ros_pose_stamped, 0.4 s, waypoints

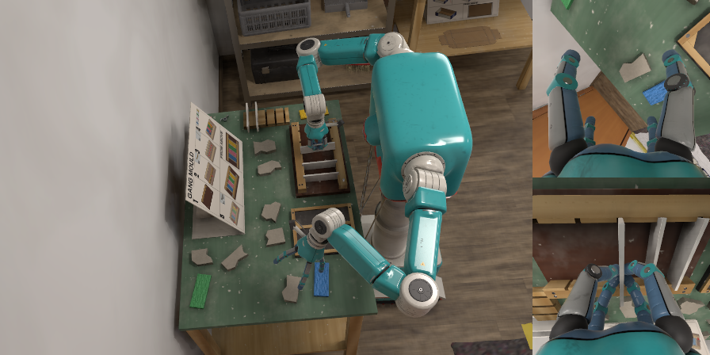R 320 -90 68, -2 4 -100, 67 74 1, 5, tips 0 -8 122, 10 0 122, 0 10 123, -9 0 122. L 399 425 145, 43 18 -89, 4 -98 -18, 126, tips 0 73 123, 73 0 123, 0 -73 123, -73 0 123. Base. Camera 348 1031 1509, 9 -56 -82, -99 -1 -11
right_pose: {position: {x: 0.3198, y: -0.0898, z: 0.0676}, orientation: {x: -0.358, y: -0.933, z: -0.014, w: 0.017}}
right_gripper: {position: 0.0047}
right_thumb: {thumb_x: 0.0000, thumb_y: -0.0083, thumb_z: 0.1218}
right_index: {index_x: 0.0099, index_y: 0.0000, index_z: 0.1218}
right_middle: {middle_x: 0.0000, middle_y: 0.0097, middle_z: 0.1230}
right_ring: {ring_x: -0.0092, ring_y: 0.0000, ring_z: 0.1222}
left_pose: {position: {x: 0.3986, y: 0.4254, z: 0.1455}, orientation: {x: -0.971, y: -0.001, z: -0.219, w: 0.092}}
left_gripper: {position: 0.1261}
left_thumb: {thumb_x: 0.0000, thumb_y: 0.0727, thumb_z: 0.1231}
left_index: {index_x: 0.0728, index_y: 0.0000, index_z: 0.1231}
left_middle: {middle_x: 0.0000, middle_y: -0.0728, middle_z: 0.1231}
left_ring: {ring_x: -0.0728, ring_y: 0.0000, ring_z: 0.1231}
base: {forward: 0.0000, left: 0.0000, turn_left: 0.000}

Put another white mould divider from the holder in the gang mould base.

right_pose: {position: {x: 0.3198, y: -0.0898, z: 0.0636}, orientation: {x: -0.357, y: -0.934, z: -0.021, w: -0.008}}
right_gripper: {position: 0.0000}
right_thumb: {thumb_x: 0.0000, thumb_y: 0.0147, thumb_z: 0.1048}
right_index: {index_x: -0.0219, index_y: 0.0000, index_z: 0.0938}
right_middle: {middle_x: 0.0000, middle_y: -0.0262, middle_z: 0.0910}
right_ring: {ring_x: 0.0231, ring_y: 0.0000, ring_z: 0.0928}
left_pose: {position: {x: 0.3980, y: 0.4246, z: 0.1457}, orientation: {x: -0.971, y: 0.006, z: -0.220, w: 0.093}}
base: {forward: 0.0001, left: 0.0000, turn_left: 0.000}
